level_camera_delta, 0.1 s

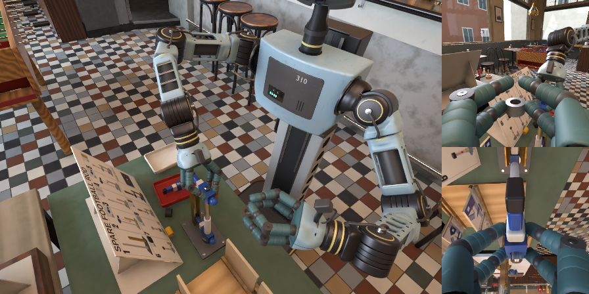R -24 563 406, 32 84 -43, 81 -1 58, 18, tips 18 -17 130, 19 18 130, -19 18 130, -19 -16 131. L 77 438 272, -93 0 36, 36 0 93, 4, tips 19 11 129, 19 -9 128, -19 -18 131, -19 19 131. Base. Camera 847, 2 70 71, 100 -3 0

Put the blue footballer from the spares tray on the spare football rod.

R500549500500500500485t500515494i500476489m500474487r500525488 L500500500500500500499t500500500i500500500m500509497r500491497 B500500500
